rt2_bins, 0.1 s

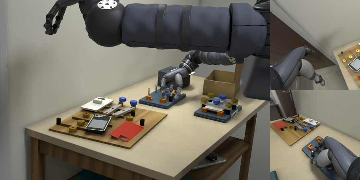R 434 -566 33, -15 55 -82, 96 26 0, 14, tips 15 26 124, 15 67 126, 6 43 69, -10 40 62, -21 38 57. L 611 -4 357, 0 0 -100, -100 0 0, 96, tips 15 12 123, 21 -106 124, 4 -106 125, -13 -107 122, -28 -104 102. Base. Camera 72 1142 578, 28 -92 -29, -95 -30 6

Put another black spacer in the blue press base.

0 129 130 138 126 128 131 218 128 128 128 128 128 128 128 128 128 128 128 128 128 128 128 128 128 128 128 128 128 0 128 128 128 128 128 128 128 128 128 128 128 128 128 128 128 128 128 128
